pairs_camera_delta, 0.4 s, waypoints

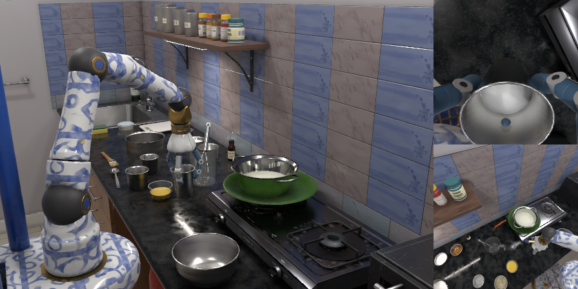R -108 102 1463, 2 95 32, 78 18 -60, 56, tips 0 -35 146, 32 18 146, -31 18 146. Camera 713, -2 -95 -31

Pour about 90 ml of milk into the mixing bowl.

position x=+27 y=-63 z=-22 rotation rx=+1.0 ry=+0.8 rz=-2.7 grip=-15 thumb thumb_x=+0 thumb_y=+14 thumb_z=-4 index index_x=-18 index_y=-11 index_z=-6 middle middle_x=+17 middle_y=-10 middle_z=-7
